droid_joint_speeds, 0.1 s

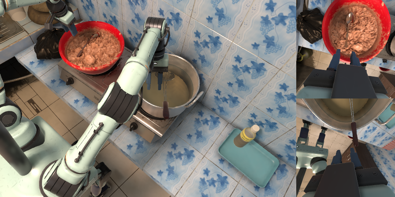R joints -16 32 6 65 -35 107 -15, 386 -170 415, -29 -30 -91, 61 -79 6, 30. L joints -1 9 -12 93 -17 57 0, 391 329 360, 17 1 -99, 11 -99 1, 34. Torso joints 289. Camera -25 -433 1169, 41 28 -87, 64 -76 5

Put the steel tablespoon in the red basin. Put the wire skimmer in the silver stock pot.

done
